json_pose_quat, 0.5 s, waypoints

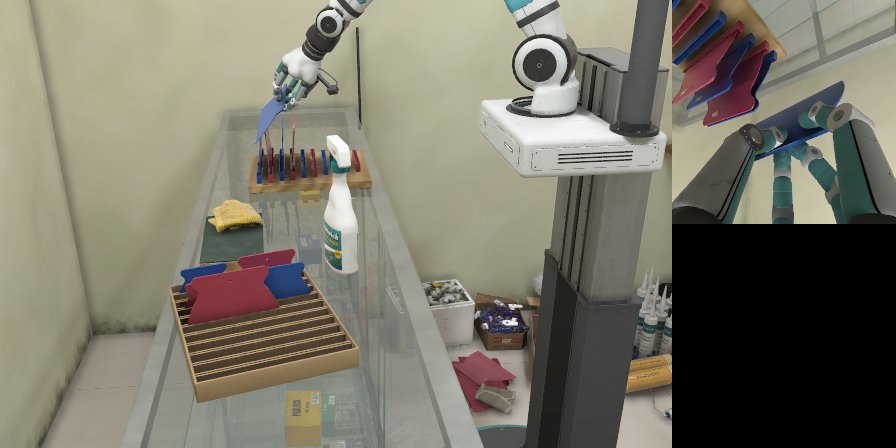R 620 -322 284, 52 -33 -79, 85 15 50, 0, tips 0 -8 147, 32 -7 147, 5 6 143, -6 5 143, -30 -13 148. Base. Camera 591 1444 696, -5 -92 -40, -100 7 -2
{"arm": {"position": [0.620, -0.322, 0.284], "rotation": [0.320, 0.650, 0.686, 0.063], "gripper": 0.000, "thumb": [0.000, -0.008, 0.147], "index": [0.032, -0.007, 0.147], "middle": [0.005, 0.006, 0.143], "ring": [-0.006, 0.005, 0.143], "little": [-0.030, -0.013, 0.148]}, "base": [0.000, 0.000, 0.000]}

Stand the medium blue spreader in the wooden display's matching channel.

{"arm": {"position": [0.550, -0.439, 0.286], "rotation": [0.122, 0.690, 0.714, -0.012], "thumb": [0.000, 0.003, 0.139], "index": [0.020, -0.007, 0.145], "middle": [-0.003, -0.003, 0.135], "ring": [0.003, -0.003, 0.135], "little": [-0.020, 0.000, 0.143]}}
